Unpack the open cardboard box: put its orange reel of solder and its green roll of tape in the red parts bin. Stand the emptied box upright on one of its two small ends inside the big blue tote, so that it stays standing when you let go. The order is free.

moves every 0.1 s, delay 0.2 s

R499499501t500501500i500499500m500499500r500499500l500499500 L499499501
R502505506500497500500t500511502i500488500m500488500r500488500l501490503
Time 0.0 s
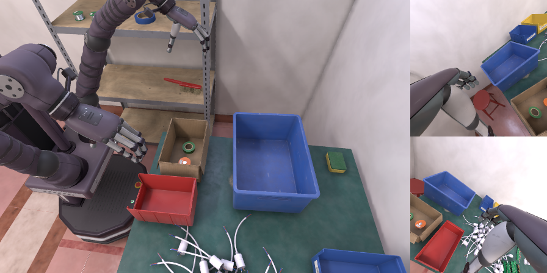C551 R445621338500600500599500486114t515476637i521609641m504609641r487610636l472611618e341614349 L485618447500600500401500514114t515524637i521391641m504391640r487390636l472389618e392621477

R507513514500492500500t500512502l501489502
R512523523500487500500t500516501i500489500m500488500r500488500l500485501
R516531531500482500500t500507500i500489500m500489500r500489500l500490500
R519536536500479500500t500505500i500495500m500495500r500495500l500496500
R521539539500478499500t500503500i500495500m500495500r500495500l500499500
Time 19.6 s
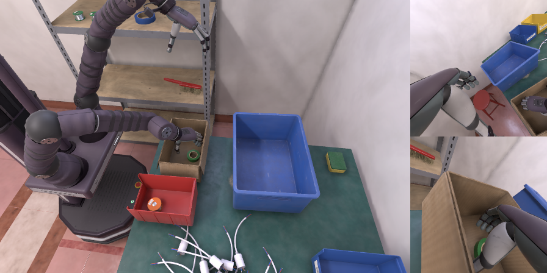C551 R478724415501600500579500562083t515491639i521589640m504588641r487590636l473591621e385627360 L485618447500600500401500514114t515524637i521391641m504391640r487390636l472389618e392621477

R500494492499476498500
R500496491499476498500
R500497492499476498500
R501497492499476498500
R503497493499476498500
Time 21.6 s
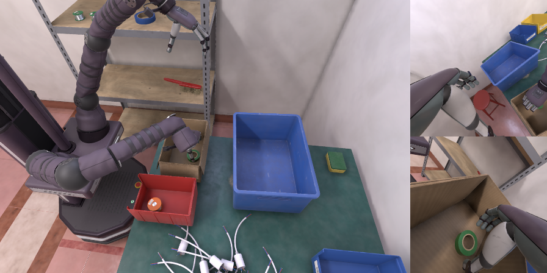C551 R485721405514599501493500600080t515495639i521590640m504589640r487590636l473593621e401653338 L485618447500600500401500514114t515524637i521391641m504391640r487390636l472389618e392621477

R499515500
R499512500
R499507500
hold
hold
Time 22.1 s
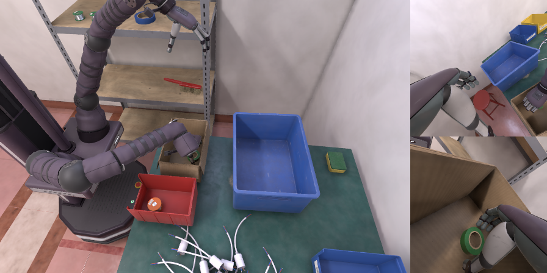C551 R486728405514599501493500600080t515495639i521590640m504589640r487590636l473593621e403656338 L485618447500600500401500514114t515524637i521391641m504391640r487390636l472389618e392621477

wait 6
Rt500512500i500488500m500488500r500488500l500489500
hold
Rt500511500i500488500m500488500r500488500l500489500
Rt500504500i500495500r500495500
Rt500497500i500499500m500500499r500495500l500494500
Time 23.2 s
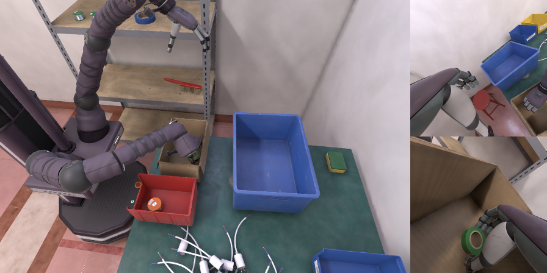C551 R486729405514599501493500600061t515504640i521580641m504580641r487581636l473584621e403656337 L485618447500600500401500514114t515524637i521391641m504391640r487390636l472389618e392621477

R499499499t500502500i500498499m500500499
Rt500508500i500496499m500499499
Rt500510500i499495499m500498500
R499492500t501510500i499491499m500494500r500499500l500499500
R499478501t501510499r500496500l500496500
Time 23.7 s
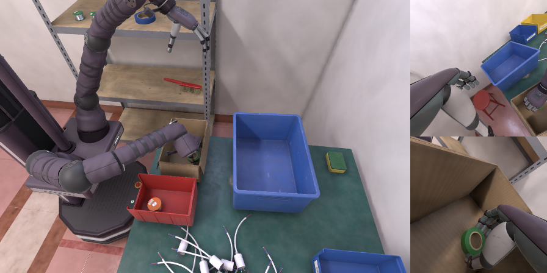C551 R486729405514599501493500600056t515506640i521577640m504577640r487573636l473576621e403656337 L485618447500600500401500514114t515524637i521391641m504391640r487390636l472389618e392621477

R499461501t501511499i500490499m500494499e496491503
R499448501i500491499r500497500l500497500
R499440500
R499434500t500510499i500492499
R499432499t499509499
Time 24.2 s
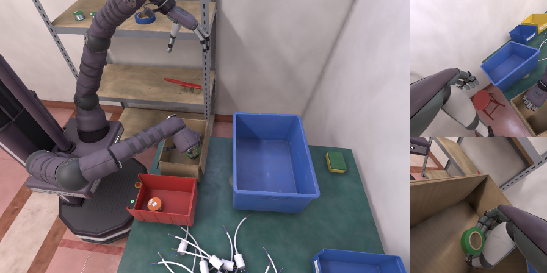C551 R486719405514599501493500600054t515507640i521576641m504575641r487569636l473572621e401653338 L485618447500600500401500514114t515524637i521391641m504391640r487390636l472389618e392621477

R498431498t499507499i499493499
R496439491499503500500t499506499m501496499
R493450482499508500500t500505499i499494499
R490466472500513501500t500504499
R488479464500518501500i500495499m500496499
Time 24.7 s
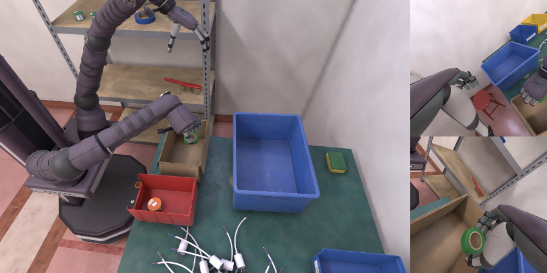C551 R486691404514599501494500600055t515507640i521576641m504576641r487569636l473571621e398646343 L485618447500600500401500514114t515524637i521391641m504391640r487390636l472389618e392621477

R487490459500521500500
R486495455500523500500t499506500i500493499m500495499e459479478
R485498452500523500500t499508500i500492499e458480481
R484499452500523500500e458481486
R484499452500523500500t500509499i499494499e459480492
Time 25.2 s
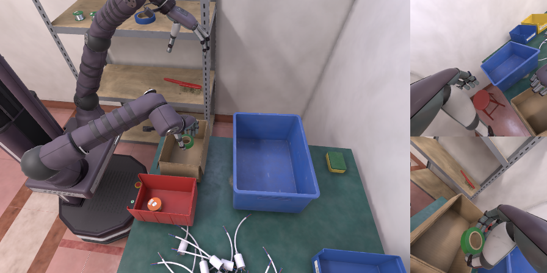C551 R481681389514599497519500598055t515506640i521577641m504576641r487569636l473571621e385636337 L485618447500600500401500514114t515524637i521391641m504391640r487390636l472389618e392621477

R484499452500523500500t500507499i499495499m500497499e460481496
R485499451500523500500t500505499i499496499
R485499451499523500500t500503499i500496499
R485499452499523500500
R485499453499523500500t500504499i500494499
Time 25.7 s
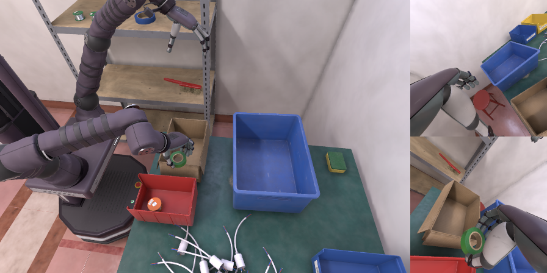C551 R475681368512599493551500586055t515506640i521576641m504576641r487569636l473571621e367628333 L485618447500600500401500514114t515524637i521391641m504391640r487390636l472389618e392621477

R486500458500523500500t500508500i500493499m500495499
R489500466500522500500t500511500i499491499
R491504472500519500500t500512499
R491509474499514500500t501511499i499493499
R492517476499508500500t501508499i500494499
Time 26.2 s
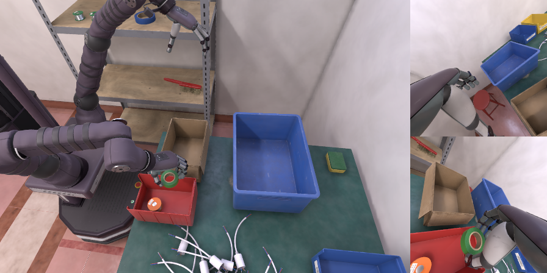C551 R469682348509599489577500563055t515505640i521575641m504575641r487569636l473571621e354621337 L485618447500600500401500514114t515524637i521391641m504391640r487390636l472389618e392621477

R493524482t500505499i500495499m501496499
R496523490500501500500t499504499i500496499m501497499
Rt499503499
R498505498t499502499i500496499m500497499
Rt500505500i500494499m500496499
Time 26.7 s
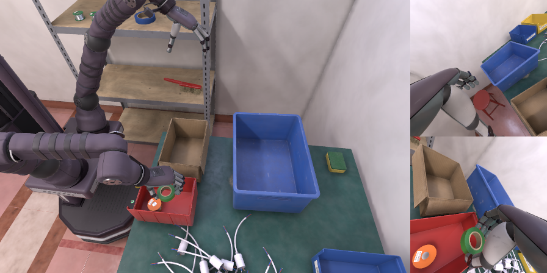C551 R466689339507599488585500553055t515506640i521576641m504575641r487569636l473571621e351620337 L485618447500600500401500514114t515524637i521391641m504391640r487390636l472389618e392621477

R499499500t500510500i499492499m500495499
Rt500512499i499492499
hold
Rt501509499i500494499
R499506501t500505499i500495499m500496499
